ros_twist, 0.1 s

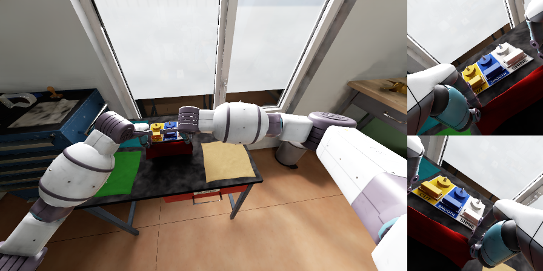R 689 -12 909, 0 0 -100, 100 -3 0, 0, tips 21 55 151, 31 68 154, 6 68 152. L 694 186 909, 0 0 -100, -100 4 0, 0, tips 22 -55 151, 29 -72 155, 6 -70 152. Base. Head -10 45. Camera 204 -14 1426, 70 -12 -71, -17 -99 0

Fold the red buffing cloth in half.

right_twist: {linear: {x: -0.079, y: 0.005, z: -0.030}, angular: {x: 0.00, y: 0.00, z: 0.00}}
right_gripper: {position: 0.000}
right_thumb: {thumb_x: 0.000, thumb_y: 0.000, thumb_z: 0.000}
right_index: {index_x: 0.000, index_y: 0.000, index_z: 0.000}
right_middle: {middle_x: 0.000, middle_y: 0.000, middle_z: 0.000}
left_twist: {linear: {x: -0.077, y: 0.001, z: -0.026}, angular: {x: 0.00, y: 0.00, z: 0.00}}
left_gripper: {position: 0.000}
left_thumb: {thumb_x: 0.000, thumb_y: 0.000, thumb_z: 0.000}
left_index: {index_x: 0.000, index_y: 0.000, index_z: 0.000}
left_middle: {middle_x: 0.000, middle_y: 0.000, middle_z: 0.000}
cmd_vel: {linear: {x: 0.000, y: 0.000}, angular: {z: 0.00}}
head: {pan: 0.00, tilt: 0.00}
